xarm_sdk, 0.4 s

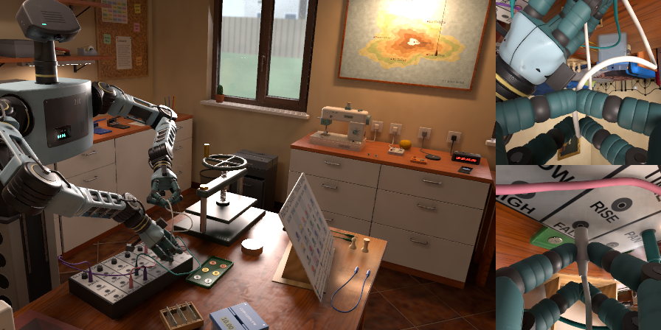R 482 -26 851, 57 34 -75, -49 87 2, 4, tips 19 -7 130, 19 13 130, -19 5 130, -19 -4 130. L 439 10 993, 44 -74 -50, 86 51 0, 0, tips 19 3 110, 19 -7 110, -19 -6 129, -19 7 129. Base. Camera 943 -1064 1509, -22 93 -30, 97 25 6
right.set_servo_cartesian([482.2, -25.9, 851.4, 178.3, 41.4, -151.9])
right.set_gripper_position(27)
right.move_thumb(18.5, -6.9, 129.5)
right.move_index(18.6, 12.8, 130.4)
right.move_middle(-18.6, 5.0, 129.6)
right.move_ring(-18.6, -4.4, 129.6)
left.set_servo_cartesian([439.4, 9.6, 993.4, 179.6, 60.1, 120.3])
left.set_gripper_position(0)
left.move_thumb(18.6, 3.5, 110.0)
left.move_index(18.6, -6.5, 109.9)
left.move_middle(-18.6, -6.3, 129.5)
left.move_ring(-18.6, 6.8, 129.3)
base.move(0.0, 0.0, 0.0)

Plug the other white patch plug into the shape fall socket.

right.set_servo_cartesian([482.7, -27.5, 839.3, 178.5, 41.3, -151.9])
right.set_gripper_position(0)
right.move_thumb(19.1, 17.6, 113.8)
right.move_index(18.6, -26.2, 102.9)
right.move_middle(-18.6, -29.1, 102.3)
right.move_ring(-18.6, 28.7, 102.5)
left.set_servo_cartesian([441.2, 10.7, 991.9, 179.7, 60.0, 120.5])
left.move_thumb(18.6, -10.9, 97.0)
left.move_index(18.6, 14.9, 87.2)
left.move_middle(-18.6, -2.6, 128.0)
left.move_ring(-18.6, 2.7, 127.7)
base.move(0.0, 0.1, 0.0)
